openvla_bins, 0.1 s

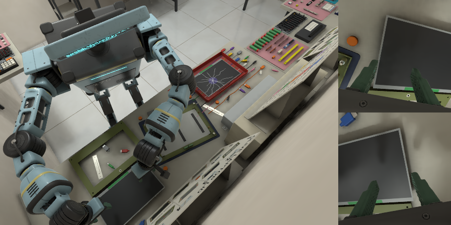R -260 387 755, 16 40 90, -73 67 -16, 60. L -94 258 824, -10 60 79, -74 49 -46, 60. Base. Camera 907, -4 -51 -86

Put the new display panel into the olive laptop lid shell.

128 128 128 128 128 128 138 128 128 128 128 128 128 139 128 128 128
